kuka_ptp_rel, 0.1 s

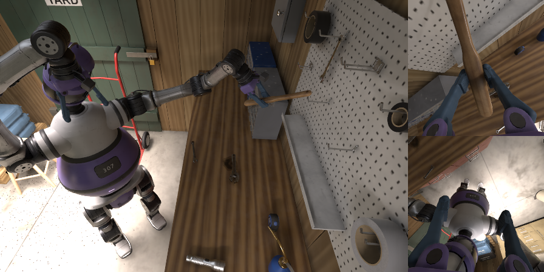R joints 161 -1 -110 56 -19 115 -120, 308 8 640, 0 0 -100, 0 -100 0, 100. L joints 109 60 -63 73 53 -103 18, 555 592 523, 53 43 -73, 43 -88 -20, 26. Torso joints 328. Camera 945 -69 1061, -53 46 -71, 66 75 -1

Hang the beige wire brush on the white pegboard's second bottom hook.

L: PTP_REL {A1 -0.45, A2 0.41, A3 0.06, A4 0.35, A5 0.12, A6 0.33, A7 0.11}
L: GRIP(0.3)
